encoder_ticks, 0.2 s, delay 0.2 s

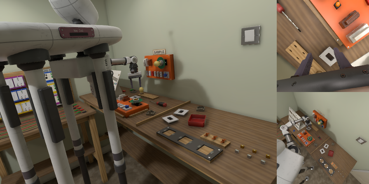R joints -59 107 96 88 67 87 -66, 765 134 135, -8 -6 -100, -65 76 0, 59. Torso joints 643. Base. Camera -395 -673 465, 80 54 -26, 53 -84 -13
1371,3271,3140,3047,2813,3041,1291,59,643,0,0,2048

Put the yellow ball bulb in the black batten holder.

1479,3256,3216,2794,2770,3002,863,59,643,0,0,2048
